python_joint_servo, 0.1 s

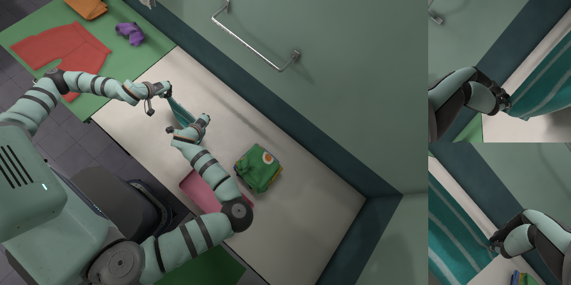R joints 86 48 -82 110 55 -84 114, 563 -68 167, 24 2 -97, 97 10 24, 0, tips 12 30 104, 18 39 104, 4 39 105. L joints 57 47 -47 113 52 -92 88, 565 127 167, 24 -3 -97, -97 10 -24, 0, tips 14 -30 104, 18 -41 105, 4 -38 105. Torso joints 225. Base. Camera 266 -272 1037, 29 13 -95, 65 -75 10
right.servo_j([1.503, 0.841, -1.434, 1.921, 0.967, -1.469, 1.987])
right.gripper.move(0.000)
right.move_thumb(0.012, 0.030, 0.104)
right.move_index(0.018, 0.039, 0.104)
right.move_middle(0.004, 0.039, 0.105)
left.servo_j([0.989, 0.819, -0.815, 1.973, 0.908, -1.607, 1.543])
left.gripper.move(0.000)
left.move_thumb(0.014, -0.030, 0.104)
left.move_index(0.018, -0.041, 0.105)
left.move_middle(0.004, -0.038, 0.105)
torso.move(0.225)
base.move(0.000, 0.000, 0.000)

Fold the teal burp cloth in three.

right.servo_j([1.508, 0.844, -1.430, 1.924, 0.973, -1.471, 1.985])
right.move_thumb(0.018, 0.066, 0.083)
right.move_index(0.014, 0.016, 0.089)
right.move_middle(0.005, 0.028, 0.098)
left.servo_j([0.991, 0.823, -0.810, 1.978, 0.907, -1.602, 1.537])
left.move_thumb(0.018, -0.066, 0.084)
left.move_index(0.014, -0.016, 0.090)
left.move_middle(0.005, -0.026, 0.097)
